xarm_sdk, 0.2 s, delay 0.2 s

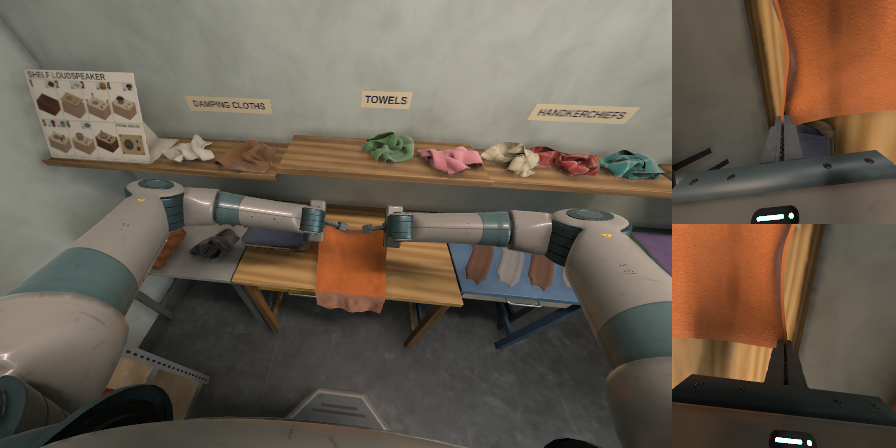R 715 -124 970, 67 0 -74, 74 0 67, 3. L 714 117 971, 67 1 -75, -75 -1 -67, 3. Base. Camera 136 8 1606, 67 7 -74, 10 -100 0
right.set_servo_cartesian([715.0, -124.2, 970.0, 138.1, 0.1, 90.1])
right.set_gripper_position(18)
left.set_servo_cartesian([714.1, 117.2, 971.4, -138.2, 0.0, -89.5])
left.set_gripper_position(18)
base.move(0.0, 0.0, 0.0)

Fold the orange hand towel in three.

right.set_servo_cartesian([760.9, -124.4, 930.9, 135.2, -0.3, 90.0])
right.set_gripper_position(2)
left.set_servo_cartesian([760.7, 117.6, 932.5, -135.8, -0.2, -89.5])
left.set_gripper_position(0)
base.move(-0.1, -0.2, 0.0)
